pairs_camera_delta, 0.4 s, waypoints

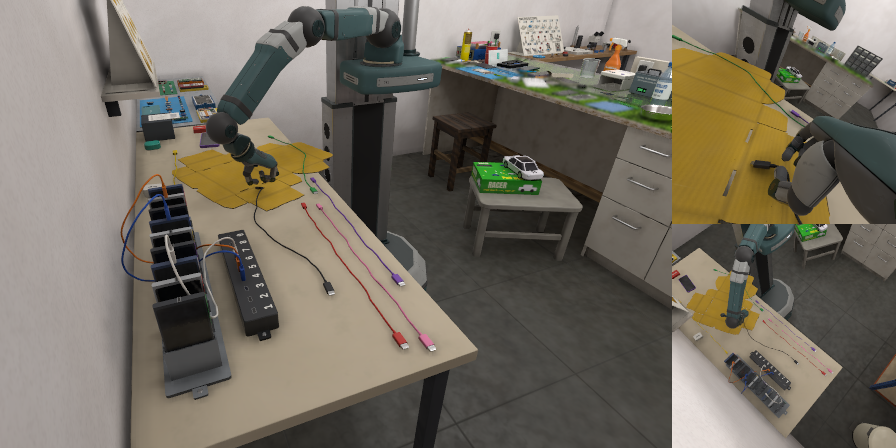R -218 -114 1208, -17 72 67, 89 -19 42, 4, tips 18 34 107, 18 61 108, 7 44 69. Base. Camera 556, 0 -86 -51

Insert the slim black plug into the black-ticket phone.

position x=+3 y=-16 z=-14 rotation rx=+0.0 ry=-0.3 rz=-0.2 grip=+4 thumb thumb_x=+0 thumb_y=-3 thumb_z=+0 index index_x=+0 index_y=+3 index_z=+0 middle middle_x=-1 middle_y=+0 middle_z=+5 | base forward=+0 left=+0 turn_left=+0.0
